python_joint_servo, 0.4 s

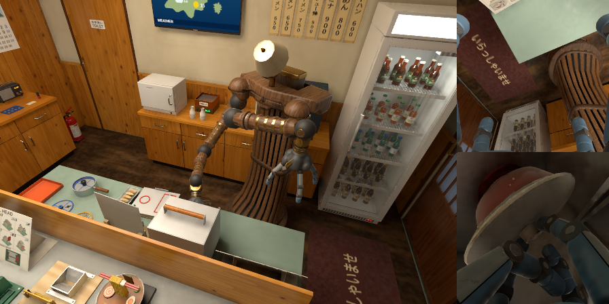R joints 15 38 -59 88 36 -51 1, 812 183 128, 52 63 -57, 42 40 82, 0, tips 0 35 122, 23 -2 185, 0 33 179, -23 1 185. L joints -21 109 66 110 -117 -104 44, 485 521 542, -1 0 -100, 77 -64 0, 195, tips 0 110 179, 110 0 179, 0 -110 179, -110 0 179. Torso joints 369. Base. Camera 1279 912 1319, -56 -58 -60, -74 68 3
right.servo_j([0.266, 0.671, -1.036, 1.527, 0.627, -0.892, 0.025])
right.gripper.move(0.000)
right.move_thumb(0.000, 0.035, 0.122)
right.move_index(0.023, -0.002, 0.185)
right.move_middle(0.000, 0.033, 0.179)
right.move_ring(-0.023, 0.001, 0.185)
left.servo_j([-0.375, 1.902, 1.157, 1.918, -2.038, -1.822, 0.774])
left.gripper.move(0.195)
left.move_thumb(0.000, 0.110, 0.179)
left.move_index(0.110, 0.000, 0.179)
left.move_middle(0.000, -0.110, 0.179)
left.move_ring(-0.110, 0.000, 0.179)
torso.move(0.369)
base.move(0.000, 0.000, 0.000)

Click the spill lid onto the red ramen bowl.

right.servo_j([0.190, 0.727, -1.012, 1.416, 0.655, -0.835, 0.018])
right.move_index(0.012, -0.001, 0.180)
right.move_middle(0.000, 0.032, 0.178)
right.move_ring(-0.013, 0.001, 0.182)
left.servo_j([-0.375, 1.903, 1.157, 1.918, -2.039, -1.823, 0.773])
